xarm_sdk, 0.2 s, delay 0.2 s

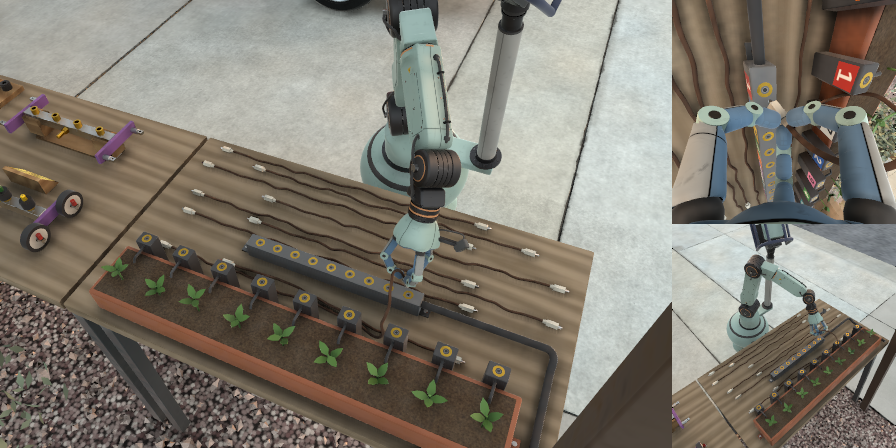R 465 176 952, 42 -2 -91, 80 -47 38, 9, tips 0 -12 130, 11 5 133, -11 6 133. Base. Camera 1095 350 1908, -57 -30 -77, -43 90 -3
arm.set_servo_cartesian([464.6, 175.9, 952.3, 157.1, -10.7, 64.2])
arm.set_gripper_position(51)
arm.move_thumb(0.0, -12.5, 130.4)
arm.move_index(10.6, 5.4, 133.0)
arm.move_middle(-10.9, 5.9, 132.9)
base.move(0.0, 0.0, 0.0)

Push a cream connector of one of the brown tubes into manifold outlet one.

arm.set_servo_cartesian([466.1, 174.6, 947.2, 156.5, -10.8, 64.2])
arm.set_gripper_position(0)
arm.move_thumb(0.0, -10.0, 129.4)
arm.move_index(2.2, 1.4, 126.5)
arm.move_middle(-2.7, 1.4, 126.7)
